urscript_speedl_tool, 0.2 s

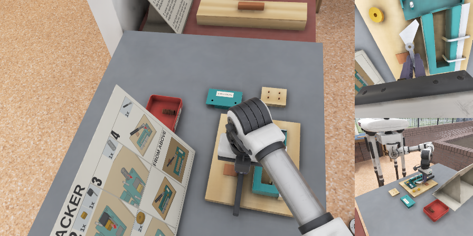R 71 702 310, -1 100 1, 97 1 -24, 7. Base. Camera 741, -11 83 55, 99 13 0

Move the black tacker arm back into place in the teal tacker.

speedl(in_tool([0.002, 0.001, -0.104, 0.00, -0.03, 0.02]), a=5)
rq_move(255)
set_base([0.000, 0.000, 0.00])
